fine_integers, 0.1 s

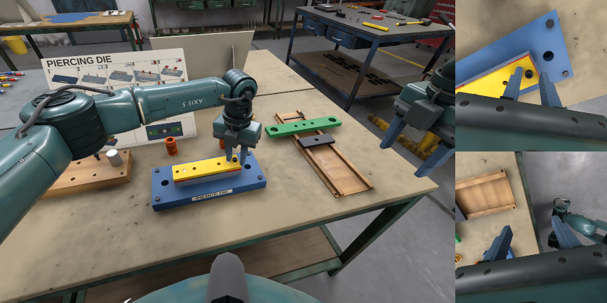R 388 -331 213, -1 -1 -100, -97 -26 1, 68. L 516 -24 78, 0 0 -100, -40 -92 0, 29. Base. Head 0 43. Camera 112 0 482, 73 0 -68, 0 -100 0
38787,-33134,21269,24834,-19008,-56,6761,51617,-2385,7801,30732,-6372,-22,2925,0,0,0,-7,7517

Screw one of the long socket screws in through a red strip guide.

38830,-33116,21258,24830,-19005,-59,6761,51779,-2146,7597,30780,-6249,-11,2975,-12,27,2,-3,7517
